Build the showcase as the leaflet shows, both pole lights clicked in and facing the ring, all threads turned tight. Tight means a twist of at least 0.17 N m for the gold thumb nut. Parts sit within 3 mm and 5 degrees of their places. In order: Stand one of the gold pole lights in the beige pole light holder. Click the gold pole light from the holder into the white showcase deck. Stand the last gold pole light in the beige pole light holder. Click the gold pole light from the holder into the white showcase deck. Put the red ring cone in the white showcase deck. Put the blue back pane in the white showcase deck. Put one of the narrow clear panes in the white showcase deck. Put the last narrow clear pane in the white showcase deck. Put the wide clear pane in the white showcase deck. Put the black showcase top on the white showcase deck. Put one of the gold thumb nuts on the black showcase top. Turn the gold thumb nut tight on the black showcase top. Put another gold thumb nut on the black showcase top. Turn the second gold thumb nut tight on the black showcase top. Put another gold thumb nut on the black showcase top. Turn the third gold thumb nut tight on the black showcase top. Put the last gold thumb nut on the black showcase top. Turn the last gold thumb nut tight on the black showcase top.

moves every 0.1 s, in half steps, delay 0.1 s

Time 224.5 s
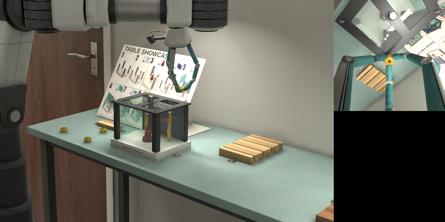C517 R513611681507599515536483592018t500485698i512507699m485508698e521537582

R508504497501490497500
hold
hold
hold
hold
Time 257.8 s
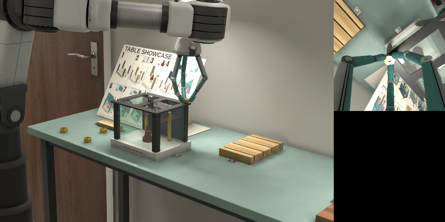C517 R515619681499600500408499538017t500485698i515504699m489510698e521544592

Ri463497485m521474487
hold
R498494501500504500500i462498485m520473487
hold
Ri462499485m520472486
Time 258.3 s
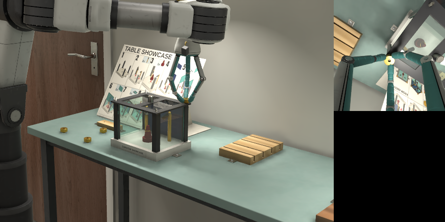C517 R515619681500600500420500560017t500485698i515504699m489510698e521545592

Rt500515495i473493489m518484491
Rt500505498i490500497m505493497
Rt500499500i500501500m499500500
Rt500499500i500501500m498500500
Rt500498500i500501500m498500500
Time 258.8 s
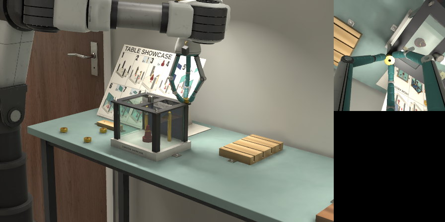C517 R516618681500600500420500560021t500484698i517504699m488512698e521545592

Rt500498500i500502500m498500500
Rt500495500i504505499m495502500
Rt500495501i504507500m494501501
Rt500496501i503506500m495500501
Rt500498501m497499501
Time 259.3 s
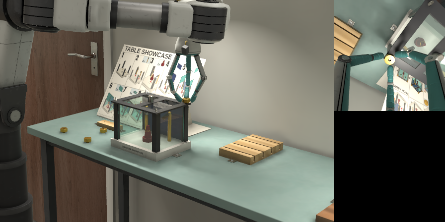C517 R516618681500600500421500561033t500478699i521511699m481513699e521545592

Rm498500500
Rt500499500
Rt500499500m499500500
hold
Ri499500500
hold
R496494500502498499500
R490476499503496498500
R483454499507488496500
R461446501516468488500
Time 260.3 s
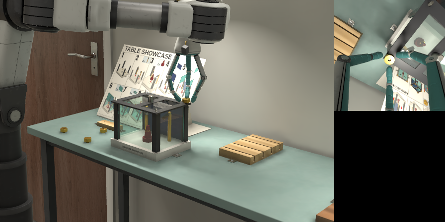C517 R515616681500600501420500559035t500476699i521512699m479512699e521544591

R434450504526446477500
R407464502531424464500
R389472504534408453500
R378482506528398447500e499488472
R376488510520398445500
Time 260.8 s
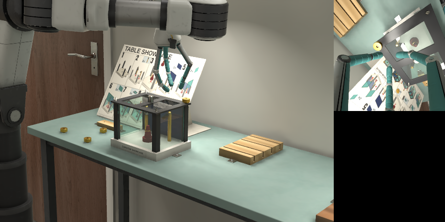C517 R500608683518595526402514515035t500476699i521512699m479512699e521541583

R385494509508406452500
R398498510500418462500
R420500508495434473500
R438500506492450479500
R458500505494464487500e500490519
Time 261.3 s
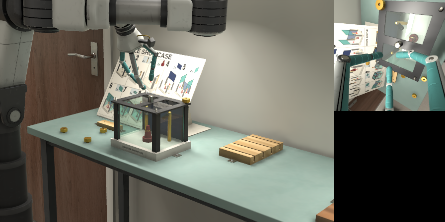C517 R478606687524587544421543456035t500476699i521512699m479512699e522539592

R467500504495472492500
R464502504492472491500
R454502506488462489500
R435508510480446484500
R420514515474432481500
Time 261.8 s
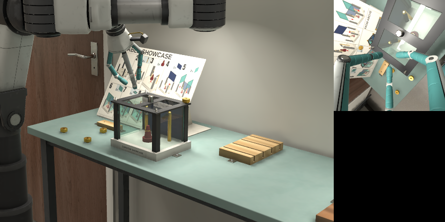C517 R470607688520588543440546435035t500476699i521512699m479512699e521537600

R401518520464416480500
R389526523453402482500e469482626
R384532526446394489500
R385540528443394496500
R399558524449406502500
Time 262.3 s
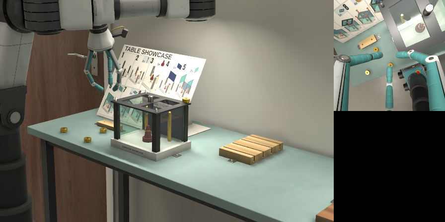C517 R450612691509596526495527404035t500476699i521512699m479512699e516534623

R420576520458424505500
R450596510475452506500
R475610502489476505500
R492612498
R498604497
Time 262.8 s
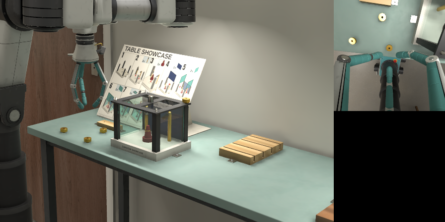C517 R433633693500600499545500411035t500476699i521512699m479512699e505548643

R497584499
R498560501502500499500
R497534499
hold
hold
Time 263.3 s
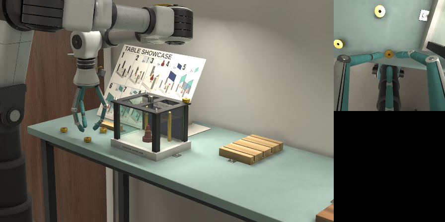C517 R433648693500600500545500411035t500476699i521512699m479512699e504555643

hold
R497518502e498504501
R497536502
R497548502
R497542502
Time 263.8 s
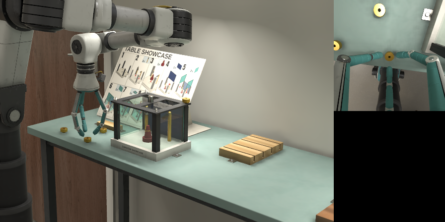C517 R433653693500600500545500411035t500476699i521512699m479512699e503556643

R497528499
hold
R497502499
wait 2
Rt500504500i497498500m504497500
hold
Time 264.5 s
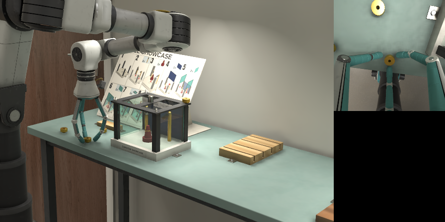C517 R433657693500600500545500411035t500476699i521512699m479512699e502559643

Rt500504500i497498500m504497500
Rt500504500i497498500m504498500
Rt500504500i497498500
Ri497498500
Rt500504499i495497499m506496498
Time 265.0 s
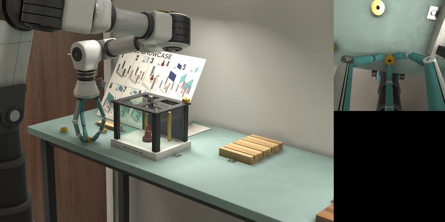C517 R433657693500600500545500411022t500483699i516509699m485509700e502559643

Rt500509497i488493496m513492495
Rt500514495i483490493m519489492
Rt500512496i484491494m517491494
R497488499m516492494
R497468499
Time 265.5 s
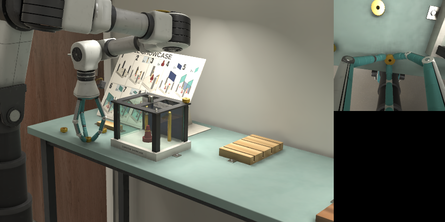C517 R433657693500600500545500411018t500485698i515508699m487507699e502559643

R497454499
R497450499
R497462499
hold
R498490501
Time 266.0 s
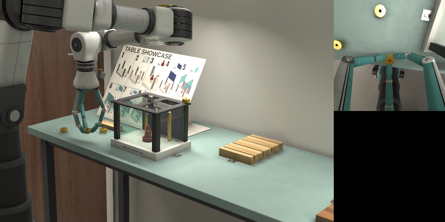C517 R433649693500600500545500411018t500485698i515508699m487507699e504555643

hold
hold
R497498499
R497486499
R497462499
R502430496500494500500
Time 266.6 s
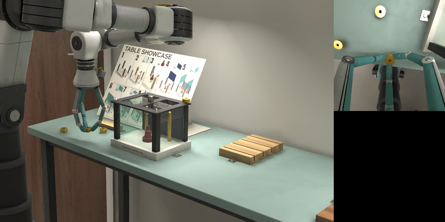C517 R433648693500600500545500411018t500485698i515508699m487507699e504555643

R509402492500484500500i484490493m516493494
R523386483500468500500
R538384471499446498500
R560392457499422498500
R579408445499400498500t500513496i480489492m519491493
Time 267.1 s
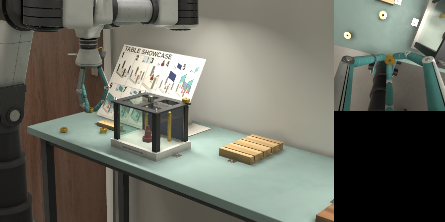C517 R439626690500600500564500423018t500485698i515508699m487507699e510540635

R591424438498386501500t500515494i478488490m522489491
R598438434498376501500t500517494i475486489m524488490
R599448432498372501500e538468365
R600458434499370498500
R599466435499372498500m525488489
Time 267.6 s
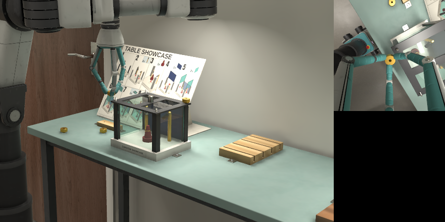C517 R457612677500600500600500491017t500486698i514508699m487507699e519533613

R598474434499372498500
R596484435499374498500
R594492436499376498500e497506376
R586500441499386498500e493508388
R573506451499402498500e491510407
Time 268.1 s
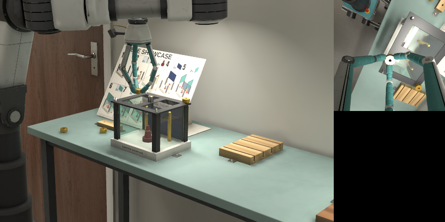C517 R482607661500600500557500582017t500486698i514508699m487507699e521533580

R555514463499426498500e490508428
R534526476497450499500e494514457
R519522488499472498500e496514474
R507512496e497508483
R499504498
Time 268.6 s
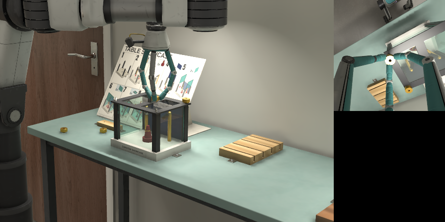C517 R492611655500600500515500599017t500486698i514508699m487507699e520535571

hold
hold
hold
R496508500501500502500t500515495i475485488m525489490
R497518499
R497526499
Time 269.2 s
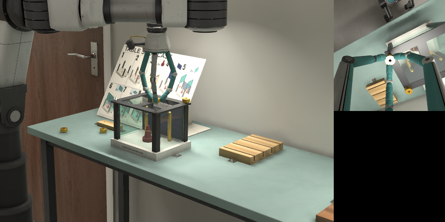C517 R492613654500600500515500599017t500486698i515508699m488508699e520535571

R497522499
R497514499
hold
hold
hold
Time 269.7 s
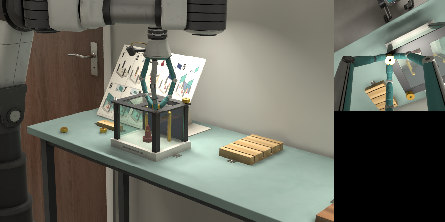C517 R492617654500600500515500599017t500486698i515508699m488508699e520537570

R496500500
R496504500500508500500
R496504500500548500500
R496504500500594500500i473486488
R493500500500626500500e499502491
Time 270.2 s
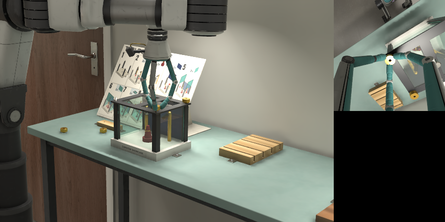C517 R492618654500600500538500592017t500485698i515508699m488508699e520537570

R493498500500638500500
R494498502500642500500
R494498502500644500500e499498498
R494498502500644500500
R495498503500644500500
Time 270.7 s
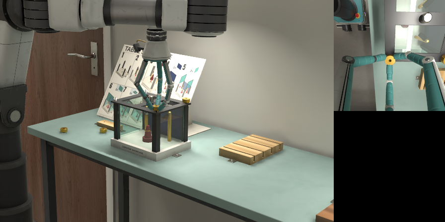C517 R492618654500600500598500522017t500486698i514508699m488508699e520538571

R495498503500644500500
R495498503500644500500e499502498
R496498505500644500500
R498498504500644500500
R498498504500644500500
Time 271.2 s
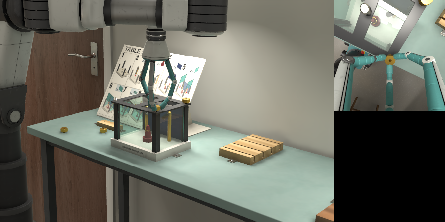C517 R492618655500600500556500417017t500486698i514508699m488508699e520538572

R498498504499644498500e501498497
R499498503499644498500t501514495i474487488
R499498503499644498500
R500498500500644500500
R500498500500644500500e498500489
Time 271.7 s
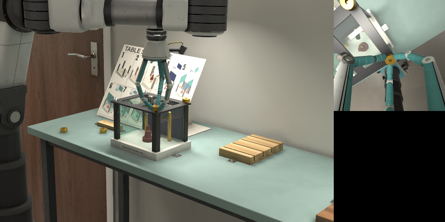C517 R492618655500600499452499412018t500486698i515509699m488508699e520538573

R500498500500644500500
R499498498499642498500
R499498498499642498500
R499498498500644500500
R498498497500644500500t501514495i472487487m524487489e497502483
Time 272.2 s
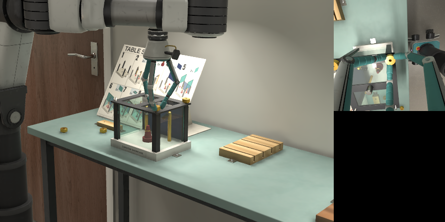C517 R492618655499600499400499501018t500486698i515508698m488508699e520539572

R498498497500644500500
R496498498499644498500
R496498498499636498500e498500489
R496498498500594500500
R497498499500548500500
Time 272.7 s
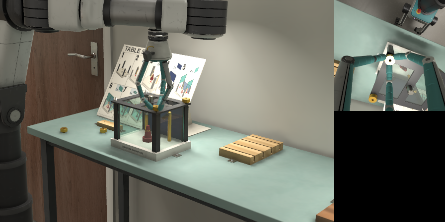C517 R493618655499600500448500585017t500485698i514509698m487507699e520539570

hold
hold
hold
R496496500500498500500t501511497i480490492m519492493
R496494500500486500500t500504499i493496498m507497498
R496494500500446500500t500499500i501500500m499500500
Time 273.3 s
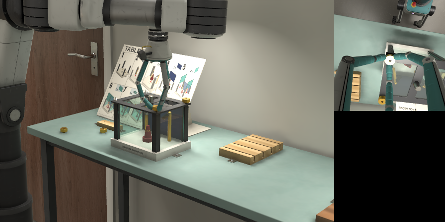C517 R492618655499600500453499588018t500485698i514509698m487507699e520539570

R496496500500400500500t500499500i501501500m499501500
R497496502500370500500t500498500i502500500m499501500e501496497
R494496502500358500500t500498500i502500500m500502500
R494496502502354499500t500497499i502500499m499502499
R496496500502354499500t500499500
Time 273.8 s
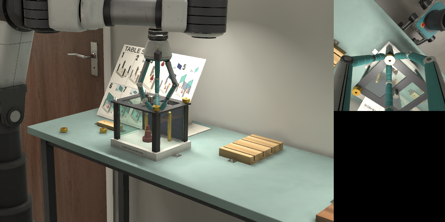C517 R492618655499600499404499527024t500482698i517510699m484509699e520538571

R496498500502354499500t500499500i500501500m497502500e498496494
R496498500500354500500t500498501i501501501
R496498500500354500500m498501501
R497498499500354500500t500498501i501500501
R497498499502354499500t500498501e498498489
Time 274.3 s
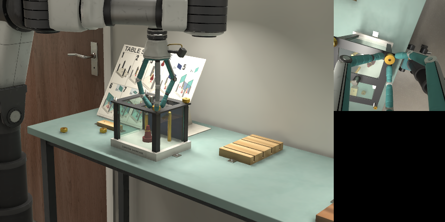C517 R492617655500600500425499434030t500479699i519511699m481511699e520538572

R496498498502354499500
R497498499500354500500
R497498499500354500500
R498498501500354500500e499498491
R497498499501354502500
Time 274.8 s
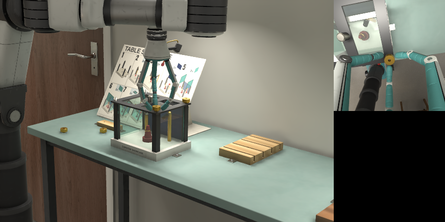C517 R492617655500600500526500403031t500478700i519511699m481511700e520538571

R496496500500354500500
R496498500500354500500
R496498500500354500500e500496493
R497498499500354500500
R497496499500356500500
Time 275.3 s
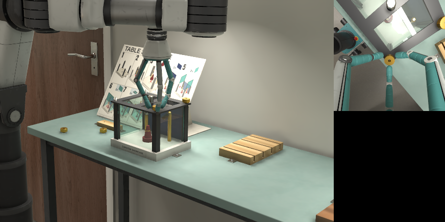C517 R492618655500600500598500480031t500478700i519511699m481511700e520538571

R497496499500356500500
R497498499500354500500e499496491
R497498499500354500500
R496498500500354500500
R496498500500362500500
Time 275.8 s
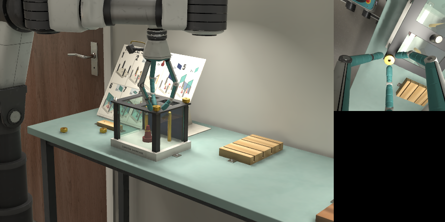C517 R492617655500600500553500585031t500477700i519511699m481511700e520537571

R496498500500402500500
hold
hold
R497498499
hold
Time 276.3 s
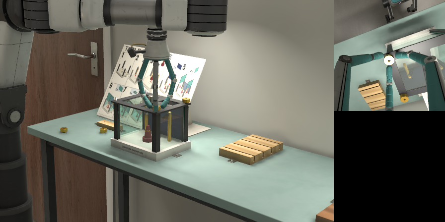C517 R492617655500600500502500600031t500478700i519511699m481511700e520537571

Rt500503500i498499500m503499500
Rt500505500i496497500m505498500
R497498499500502500500t500505500m505497500
R497498499500506500500t500501500i499499500m501499500
R497498499500514500500t500506498i493496498m507495497
R496498500500530500500t500510496i487493495m513492495
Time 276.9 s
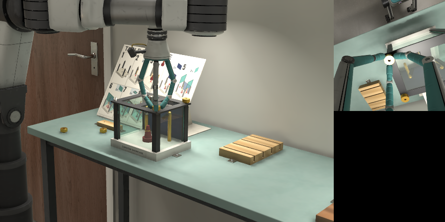C517 R492617655500600500504500600023t500482700i516509699m485509700e520537571

R496498500500552500500t500509497i489494496
R496496500500584500500t500510497i487493495m513491495e498498494
R496496500500614500500t500512496i485492494m515489493
R496496500500632500500
R496498500500638500500m515489494e498498494
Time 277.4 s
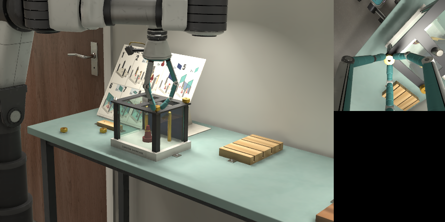C517 R492618655500600500557500582019t500484699i513508699m487509699e520537571

R497496499500640500500
R496496500499640498500
R496496500500640500500
R496496500500640500500
R497496499500640500500e498500489
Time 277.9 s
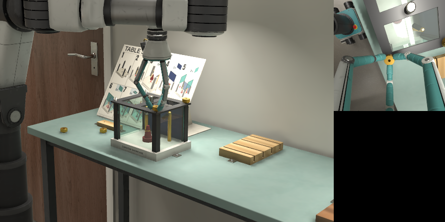C517 R492618655500600500598500480019t500484698i513508699m487509699e520538571

R496496500499640498500
R496496500499640498500
R496498500500640500500e498498494
R497498499500640500500m514488494
R497496499500640500500
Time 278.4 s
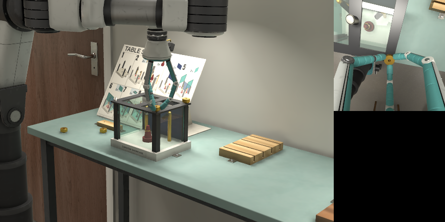C517 R492618655500600500531500405018t500484698i513508699m487509699e520537571

R497496502500640500500
R497498502499640498500
R496498500499640498500e500498496
R496496500499640498500t500513496i483490493m517487492
R498496501500640500500t500511497i486491495m515488494
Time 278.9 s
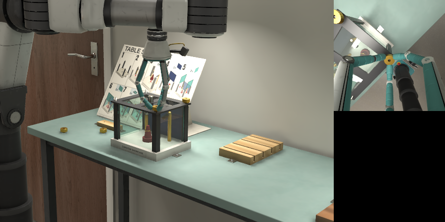C517 R492618655500600500432500427018t500484698i514508699m487509699e520538571

R498498501500642500500
R497498499500642500500i485492494m514488494
R497498499499640498500t500512496i484491493m515488493e498498494
R497498499499640498500
R498498501500640500500
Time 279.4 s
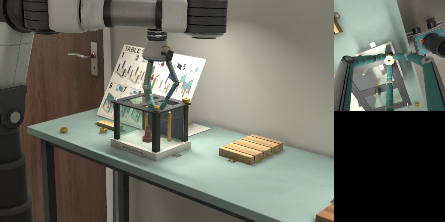C517 R492618655500600500403500524018t500484699i513508698m487509699e520538571

R497498499500640500500i486492495m514488494
R497496499500632500500
R497498499500594500500e498496494
hold
R497496499500516500500
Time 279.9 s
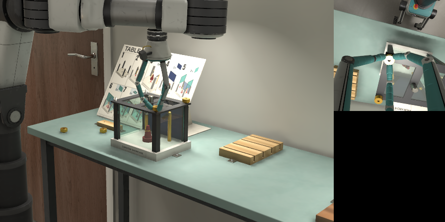C517 R492618655500600500452500588018t500484699i514508699m487508699e520538571

hold
hold
R496498500500496500500t500508498i489493496m511491496
R496498500500486500500t500503499i496498499m504497499
R497498499500448500500t500499500i501500500m499500500
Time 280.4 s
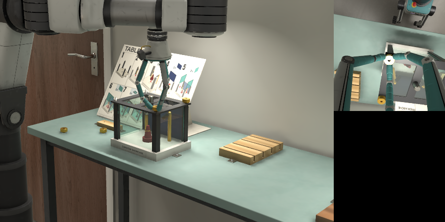C517 R492618655500600500451500587019t500484699i514508699m486508699e520538571

R497498499500408500500t500499500i501501500m499501500
R497498499500378500500t500499500i502501500m499502500
R497498499500368500500t500498500i502500500m498502500e500496496
R496498500500364500500t500497500i502501500
R496496500502364499500t500498500
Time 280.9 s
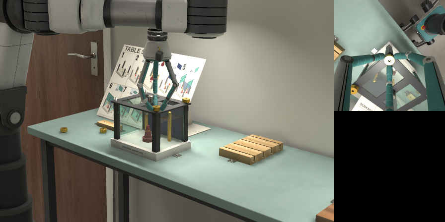C517 R492618655500600500402500522026t500480699i517510699m483510699e520538571

R496496500502364499500t500498500i502501500m498501500
R497498499500364500500i502501500m498501500
R497498499500364500500e498500494
R498498501500364500500t500499500m499500500
R497498499500364500500m499500500
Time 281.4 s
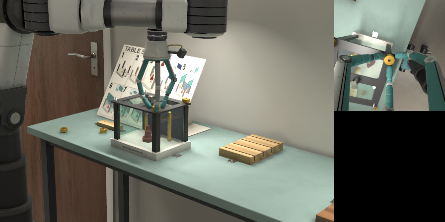C517 R492618655500600500424500435031t500478699i519511699m481511699e520538571

R497498499500364500500e499498491
R496498500500366500500
R496498500501366502500
R496498500501364502500
R497498499501364502500e500496488
